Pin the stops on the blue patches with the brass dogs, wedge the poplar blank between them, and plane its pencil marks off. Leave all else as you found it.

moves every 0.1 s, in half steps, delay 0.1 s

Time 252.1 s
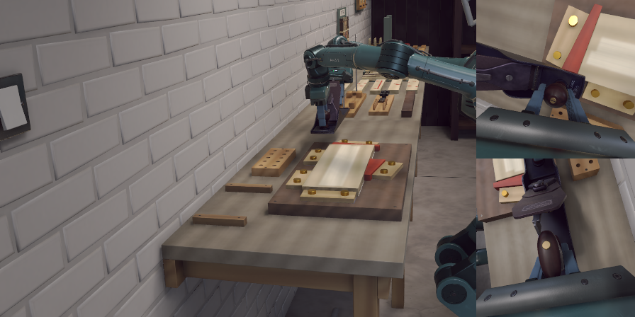C516 R578594768487590459405500530024e657567804 L559597714509597522473524407039e599544642

B499466500
B499468500
B499471500
B499474500
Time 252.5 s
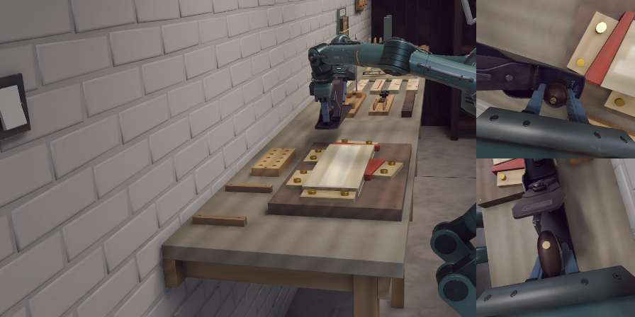C516 R583594782487590459405500530024e662567817 L564597727509597522473524407039e603544655

B499476500
B500478500
B500482500
B500485500
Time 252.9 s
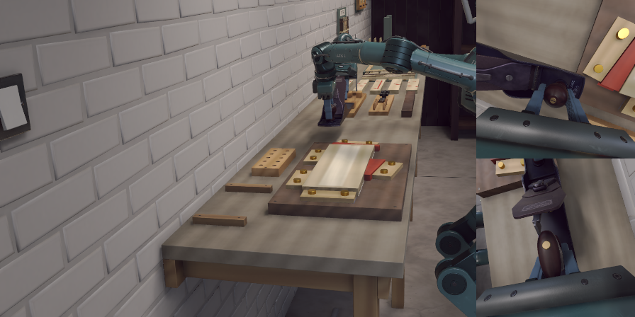C516 R586594791487590459405500530024e665567825 L567597736509597522473524407039e606544664

B499489500
B499492500
B500495500
hold
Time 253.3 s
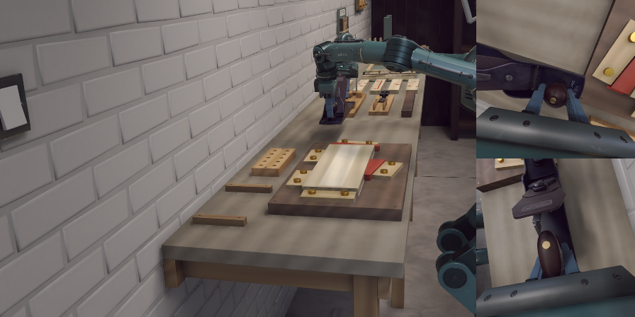C516 R588594795487590459405500530024e666567829 L569597740509597522473524407039e608544667

hold
hold
hold
hold
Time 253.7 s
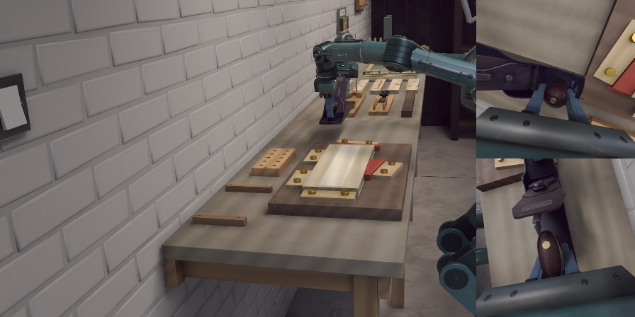C516 R588594795487590459405500530024e666567829 L569597741509597522473524407039e608544667

R525512504498500501500 L524512500500498500500
R545536508498498501500 L547536504500496497500
R556556510497498500500 L558556506500494497500
R549556507 L550560504e495512482
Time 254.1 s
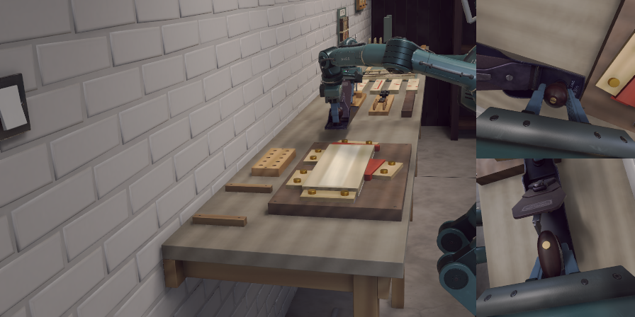C516 R596605797488590458404500529024e673572834 L577608742509597522475523406039e607545665

R533558501 L533562499e493518490
R516552498500500500500 L513554498e493522497
R505536497 L502538496e494518499
R503520498 L500522497e496512501
